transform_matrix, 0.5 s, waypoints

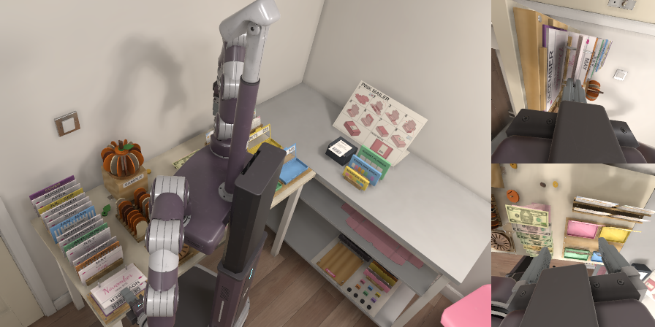R 205 -421 371, 0 0 -100, 1 -100 0, 94. L 130 359 85, 92 -32 -20, 19 -7 98, 3. Base. Camera -369 819 1434, 22 -67 -71, -89 -44 13
right matrix: 1.000 0.008 0.002 0.205 0.008 -1.000 0.005 -0.421 0.002 -0.005 -1.000 0.371; gripper: 0.094
left matrix: 0.332 0.190 0.924 0.130 0.943 -0.070 -0.325 0.359 0.003 0.979 -0.203 0.085; gripper: 0.003
base: 0.000 0.000 0.000

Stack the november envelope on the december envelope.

right matrix: 1.000 0.008 0.003 0.205 0.008 -1.000 0.004 -0.421 0.003 -0.004 -1.000 0.371
left matrix: 0.333 0.191 0.924 0.131 0.943 -0.071 -0.325 0.360 0.003 0.979 -0.203 0.071; gripper: 0.000
